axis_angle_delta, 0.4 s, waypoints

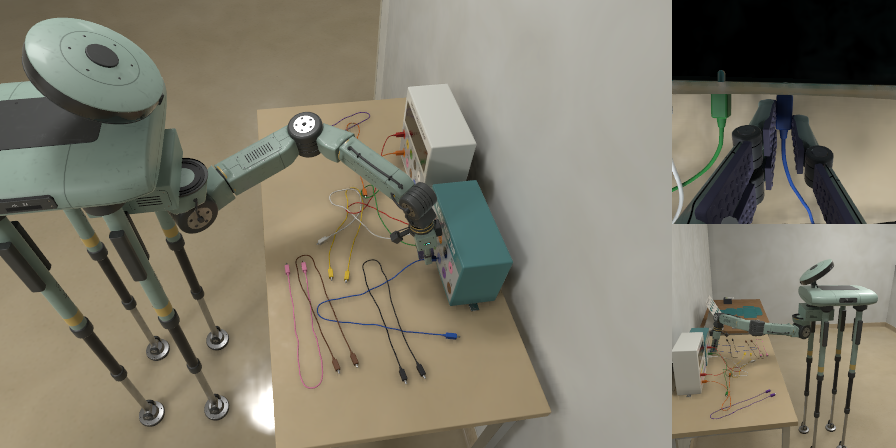R 845 -129 60, 23 0 -97, 1 -100 0, 12. Base. Camera 477 -896 1175, 9 63 -77, 99 -14 0

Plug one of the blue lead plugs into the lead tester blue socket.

position: 1.9 0.0 0.0; rotation: 0.21 -0.87 -0.44 0.4; gripper: 0.1
base: 0.0 0.0 0.0
